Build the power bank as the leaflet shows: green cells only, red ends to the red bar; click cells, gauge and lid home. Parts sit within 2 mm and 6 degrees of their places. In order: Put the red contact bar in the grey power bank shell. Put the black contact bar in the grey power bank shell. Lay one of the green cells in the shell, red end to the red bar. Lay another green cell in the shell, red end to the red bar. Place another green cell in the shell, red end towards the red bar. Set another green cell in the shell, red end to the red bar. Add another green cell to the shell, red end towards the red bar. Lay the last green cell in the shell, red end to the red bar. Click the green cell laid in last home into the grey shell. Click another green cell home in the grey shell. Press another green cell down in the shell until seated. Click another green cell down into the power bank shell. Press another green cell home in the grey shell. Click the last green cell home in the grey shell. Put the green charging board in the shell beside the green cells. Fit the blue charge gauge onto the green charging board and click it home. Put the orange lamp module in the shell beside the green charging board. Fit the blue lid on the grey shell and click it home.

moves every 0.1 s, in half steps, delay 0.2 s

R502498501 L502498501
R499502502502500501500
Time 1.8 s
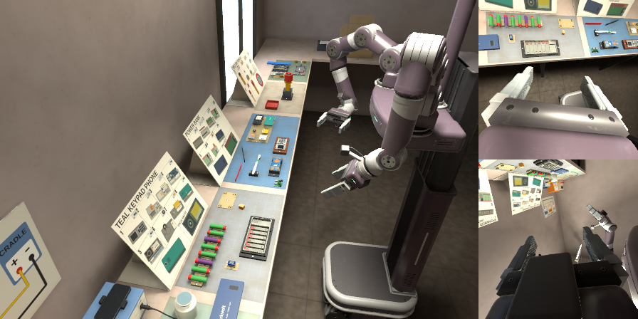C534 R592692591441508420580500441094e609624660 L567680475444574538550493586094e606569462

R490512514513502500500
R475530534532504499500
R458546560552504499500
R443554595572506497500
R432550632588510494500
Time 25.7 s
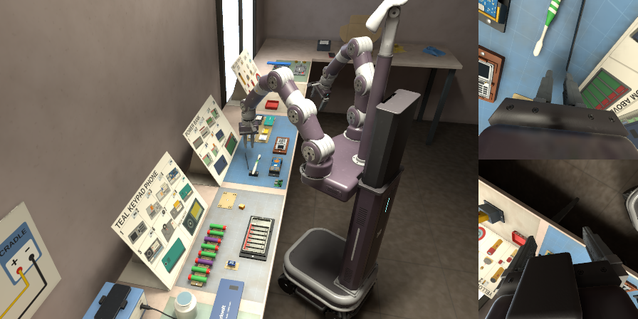C534 R603719712487592537534539415094e627619641 L503739631500600500400500490024e536635592

L488516425500498500500
L488544429
L491556449
L494554473
L499542489
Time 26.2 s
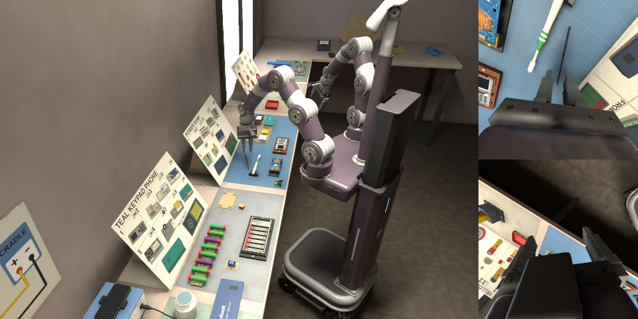C534 R603719712487592537534539415094e627619641 L500741617500600500401500489024e533633585

L501522496500500500500
L503506499
hold
hold
L502498494
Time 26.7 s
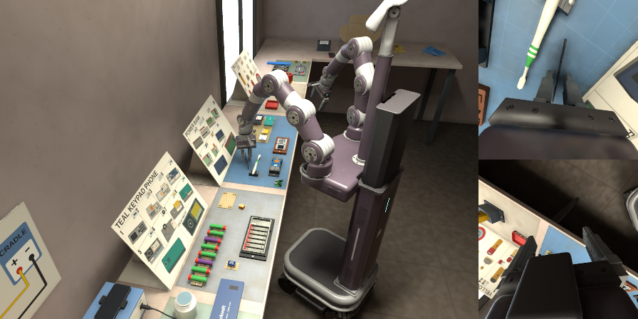C534 R603719712487592537534539415094e627619641 L499749615500600500401500489024e530636587

L503498490
hold
L501498496500500500476
hold
hold
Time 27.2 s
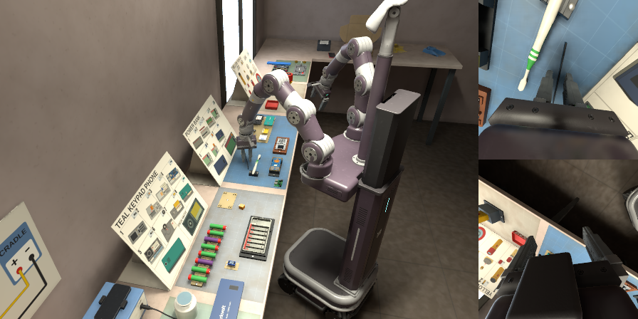C534 R603719712487592537534539415094e627619641 L500749614500600500401500489024e530635586

hold
L500494500
L500472500
L499446497501500503500
L492426485506502508500
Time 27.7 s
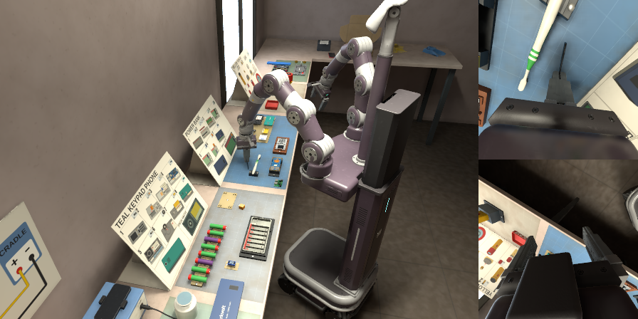C534 R602719712487592537534539415094e627619641 L500748614500600500401500489002e531634586

L480418471512502516500
L463430445518504529500
L447450421520508538500
L447466402512508537500
L454478392501506530500
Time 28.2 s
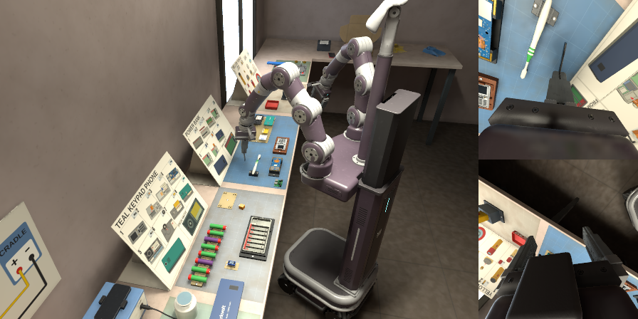C534 R603719712487592537534539415094e627619641 L493730606484598511402485491002e541621570

L463488384492506519500
L466494379486504510500
L471498378484504505500
L474502375482504505500
L480502375482504503500
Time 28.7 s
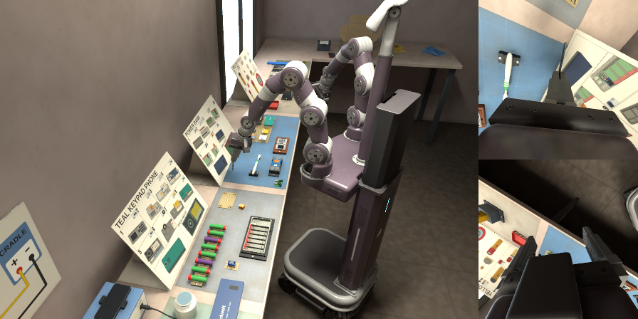C534 R602719712487592537534539415094e627619641 L482725577466593511406466498002e544618557

L487500374483504501500
L499500374482504499500
L512500374482504499500
L526500376482502499500
L537500380482502497500
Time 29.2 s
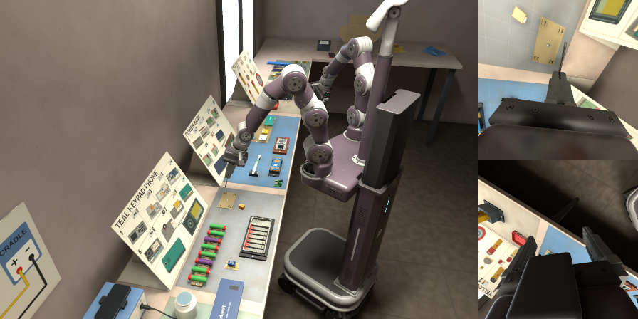C534 R602719712487592537534539415094e627619641 L479726545465594499406466507002e543618547

L544500379483504495500
L545500380483504493500
L549504381486504491500
L552508386489504488500
L559520391494504479500
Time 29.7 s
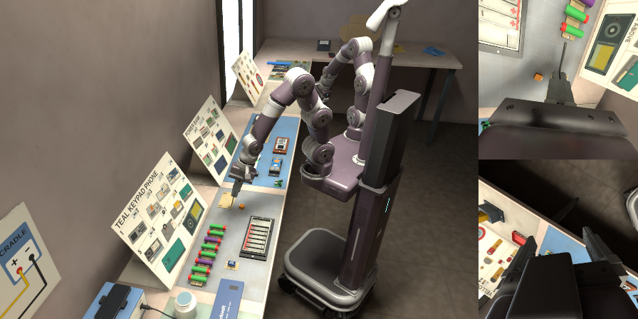C534 R603719712487592537534539415094e627619641 L489726514468594487406470515002e547618537

L566534401500506473500
L570548415509506469500
L570554430518506468500
L557546451519506472500
L544536467515504479500
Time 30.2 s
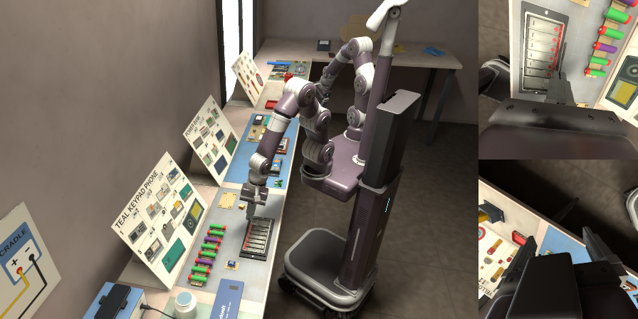C534 R602719712487592537534539415094e627619641 L505734488487599491403490520002e543624521

L524518484507502490500
hold
L502500501
hold
hold
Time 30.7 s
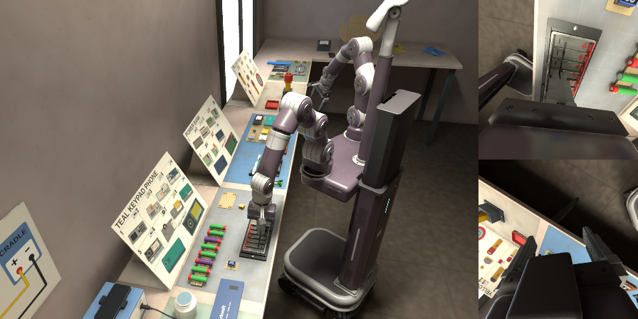C534 R602718712487592537534539415094e627619641 L512740482499600500402499522002e541628514

hold
L514502494507500498500
L529508488512502495500
L524510489511500497500
L510510495505500497500
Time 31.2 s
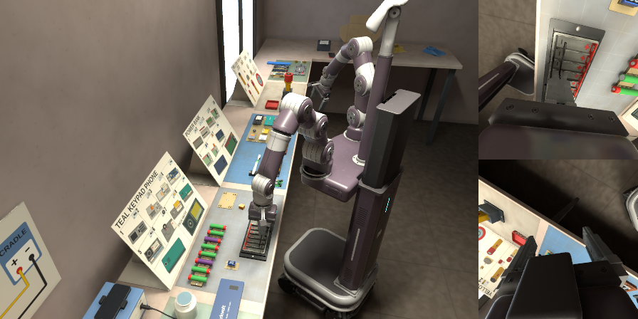C534 R602719712487592537534539415094e627619641 L515741481501600505403500523002e541629511

L504506495
L504502493
L504502493497500501500
L503506499493500502500
L502508501491500503500
